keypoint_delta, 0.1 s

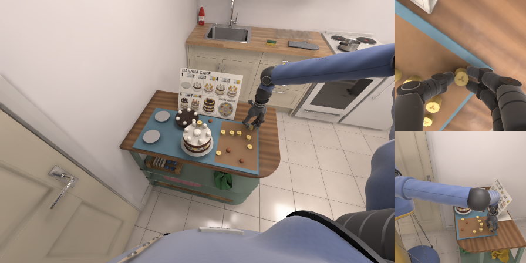R 350 771 664, 1 100 0, 96 -1 30, 20, tips 0 -22 176, 15 20 178, -15 21 178. Base. Head -8 51. Camera 1635, 0 78 62, 100 0 0

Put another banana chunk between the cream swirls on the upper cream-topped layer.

R497489498516500505485500496t500506498i500495498m500493498 B500500500
